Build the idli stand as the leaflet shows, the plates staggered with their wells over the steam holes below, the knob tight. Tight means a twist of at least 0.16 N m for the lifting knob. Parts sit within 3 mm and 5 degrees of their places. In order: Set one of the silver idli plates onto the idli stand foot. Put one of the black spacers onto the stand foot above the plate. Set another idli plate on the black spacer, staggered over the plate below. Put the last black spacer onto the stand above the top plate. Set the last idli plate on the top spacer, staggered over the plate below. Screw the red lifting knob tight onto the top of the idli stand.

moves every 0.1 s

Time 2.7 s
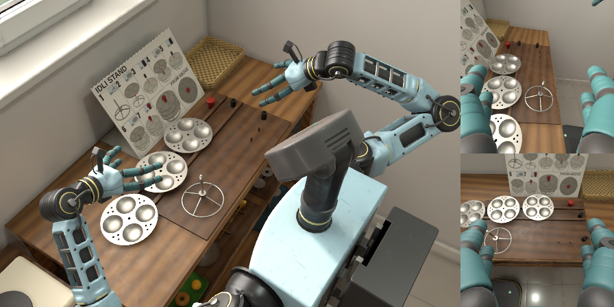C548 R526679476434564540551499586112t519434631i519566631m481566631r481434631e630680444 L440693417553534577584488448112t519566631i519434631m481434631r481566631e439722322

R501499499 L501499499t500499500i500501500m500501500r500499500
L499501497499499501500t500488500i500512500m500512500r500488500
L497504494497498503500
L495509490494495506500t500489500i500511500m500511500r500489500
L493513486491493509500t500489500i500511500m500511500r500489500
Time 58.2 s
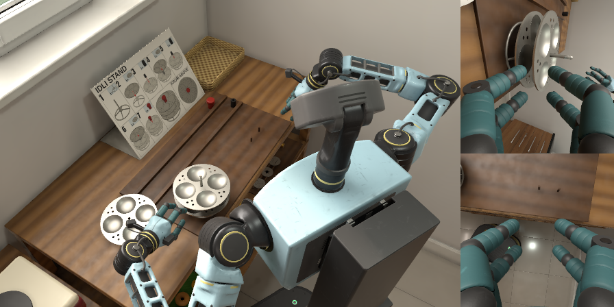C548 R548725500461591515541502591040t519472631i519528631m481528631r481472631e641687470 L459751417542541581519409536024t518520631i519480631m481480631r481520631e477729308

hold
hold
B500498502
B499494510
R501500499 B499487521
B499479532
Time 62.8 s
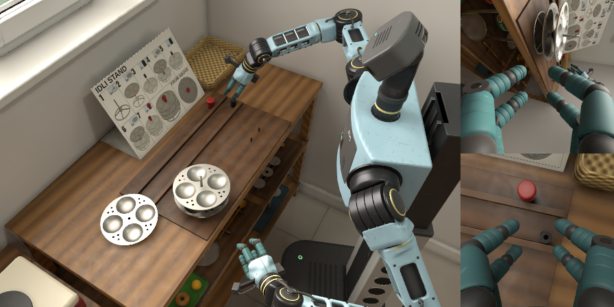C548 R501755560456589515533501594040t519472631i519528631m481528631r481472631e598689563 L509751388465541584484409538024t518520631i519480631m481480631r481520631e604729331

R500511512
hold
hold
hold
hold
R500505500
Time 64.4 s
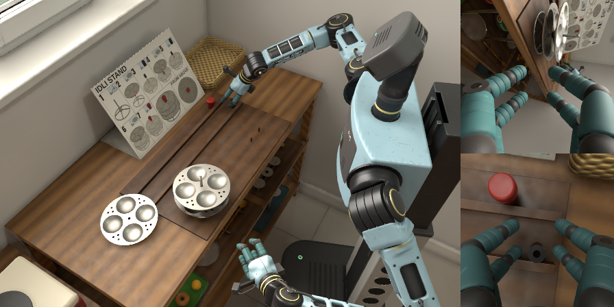C548 R498769564456588519539500592040t519472631i519528631m481528631r481472631e593693562 L509751388465541584484409538024t518520631i519480631m481480631r481520631e604729331

hold
hold
Rt500512500i500489500m500489500r500512500
hold
Rt500511500i500488500m500488500r500512500
Rt500503499i500495499m500495499r500505499
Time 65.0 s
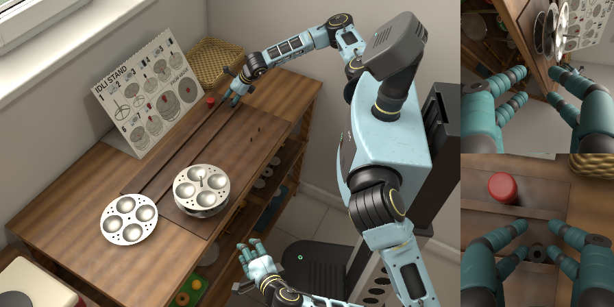C548 R498769564456588519539500592022t519482631i519520631m481520631r481481631e593693562 L509751388465541584484409538024t518520631i519480631m481480631r481520631e604729331

Rt500507497i500489496m500489496r500512495
Rt500512495i500482492m500481492r500520491
Rt500514495i500479491m500477490r500523489
Rt500509496i500486493
Rt500503499i500494498m500482493r500518492
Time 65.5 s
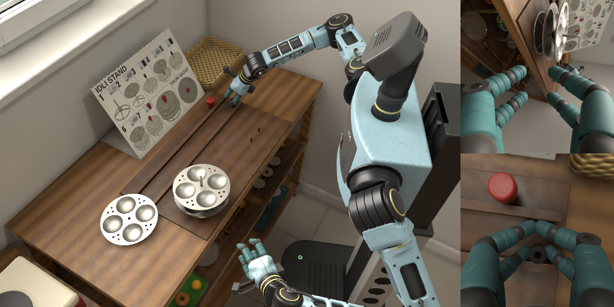C548 R498769564456588519539500592000t519493627i519504626m481516630r481485630e593693562 L509751388465541584484409538024t518520631i519480631m481480631r481520631e604729331

Rt500492504i500511505m500499501r500501501
Rm500498501
hold
hold
Ri500501501m500496500
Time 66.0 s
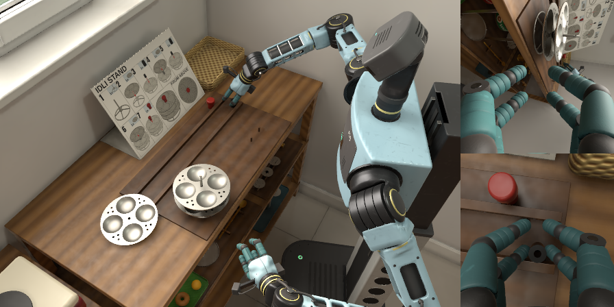C548 R498769564456588519539500592014t519485631i519515631m481517632r481483632e593693562 L509751388465541584484409538024t518520631i519480631m481480631r481520631e604729331

Rm500495499r500504499
hold
R501495500r500505499
R501488500m500495499
R501478500m500494498r500506498
R501470499
R500469496500499500500r500507498
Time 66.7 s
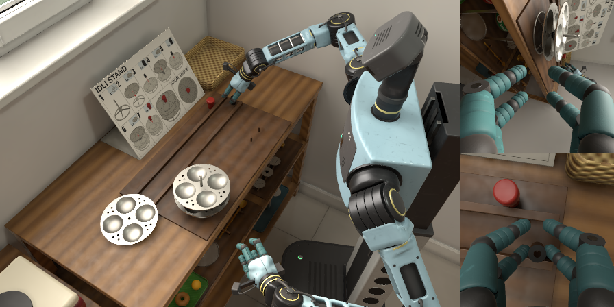C548 R498764564456588519539500592013t519485631i519514631m481516632r481483632e595692562 L509751388465541584484409538024t518520631i519480631m481480631r481520631e604729331

R499473489500498499500m500494498
R495479477500495499500m500493497r500508497
R493484463500492498500
R489485449500489498500
R487485439500487498500r500508497e476503498
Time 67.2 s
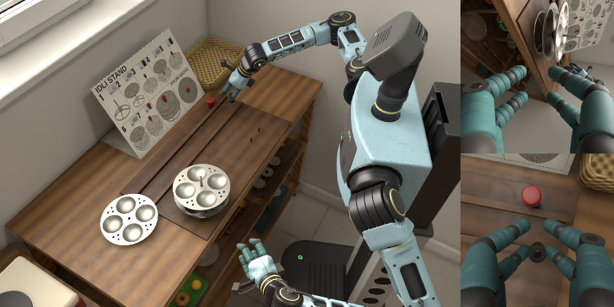C548 R496756555456589516533499594013t519485631i519514631m481516632r481484632e593691562 L509751388465541584484409538024t518520631i519480631m481480631r481520631e604729331

R486485433500486498500m500492497r500509497e472502497
R486485430500485498500
R486484429500485498500
R487484428499484498500m500491497
R487484429499484499500r500510497
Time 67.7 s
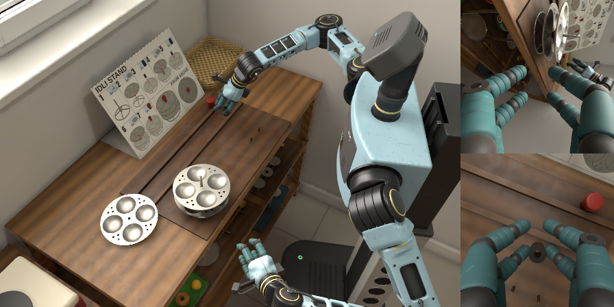C548 R490750529457590508515498599013t519485631i519514631m481516631r481484632e581693561 L509751388465541584484409538024t518520631i519480631m481480631r481520631e604729331

R487484428499484499500m500490496r500510496
R486484429499484499500
R486483428499484499500
R486483429499484500500m500490496r500511496
R487483429499484500500
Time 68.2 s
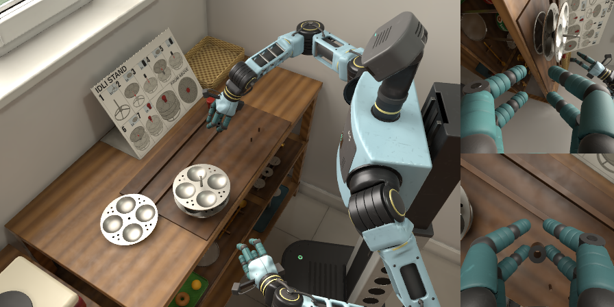C548 R484744502458591498494499600013t519485631i519514631m481516631r481484631e565695554 L509751388465541584484409538024t518520631i519480631m481480631r481520631e604729331

R487483429499483501500m500489496e456499470
R487484429499483501500e456497466
R486483429499482501500e458496464
R486484429499482501500r500512495e460496461
R486484430499481502500m500488496
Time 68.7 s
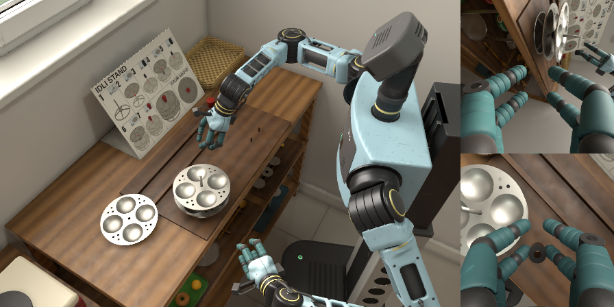C548 R479739478459590489474500597013t519485631i519514631m481516631r481484631e548694542 L509751388465541584484409538024t518520631i519480631m481480631r481520631e604729331

R486484433499481503500
R488486439499482503500r500512495
R489487447499484503500m500487496r500513495
R491490458499486503500
R493492468498489503500
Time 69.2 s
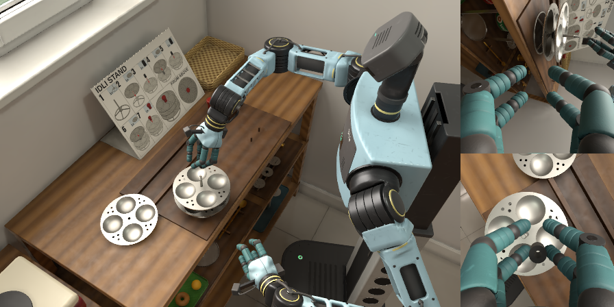C548 R473733452461589478451499587013t519485631i519514631m481516631r481484631e537692527 L509751388465541584484409538024t518520631i519480631m481480631r481520631e604729331

R496495479498492502500
R498497489m500486495
Rr500514495
hold
Rm500485495
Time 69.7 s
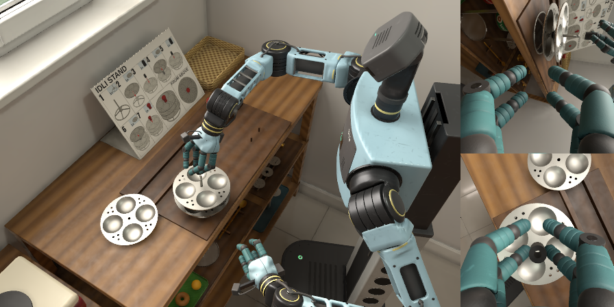C548 R471732446461588474445500583013t519485631i519514631m481516632r481484631e535692524 L509751388465541584484409538024t518520631i519480631m481480631r481520631e604729331

hold
Rm500485494
Rr500515495
Rm500485494
R501499502
Rm500485494r500516494
R501499502
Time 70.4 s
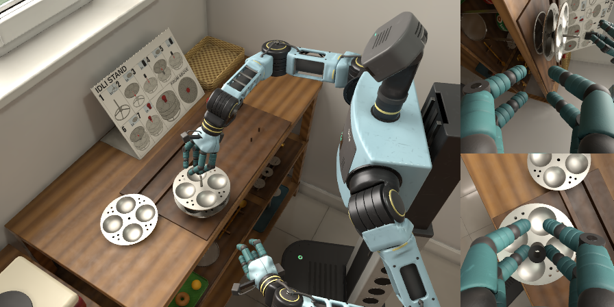C548 R471732447461588474445500583013t519485631i519514631m481515631r481484632e535693524 L509751388465541584484409538024t518520631i519480631m481480631r481520631e604729331

hold
Rr500517494
hold
Rm500484493r500517493
R501500501
R502503501
R503507500r500518492
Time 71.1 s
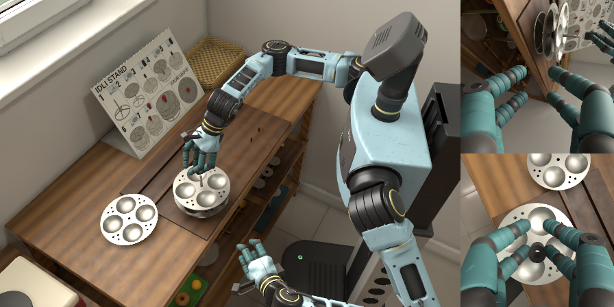C548 R471733447461588474445500583013t519485631i519514631m481515631r481484632e535693524 L509751388465541584484409538024t518520631i519480631m481480631r481520631e604729331

R504509500500500501500
R504510500
R503510500m500483493r500518492
R502510501
R501509501
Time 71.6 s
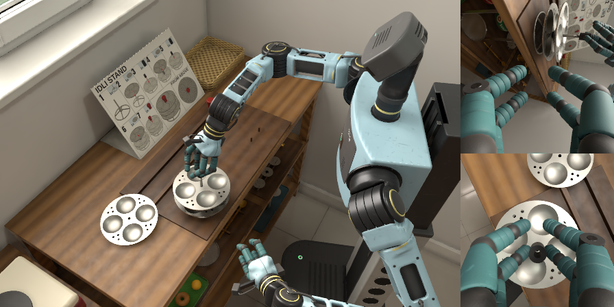C548 R472737447460588474445499583013t519485631i519514631m481516631r481485631e535694525 L509751388465541584484409538024t518520631i519480631m481480631r481520631e604729331

R501508501m500482492
R501506501
hold
Rr500519491
Rm500482492
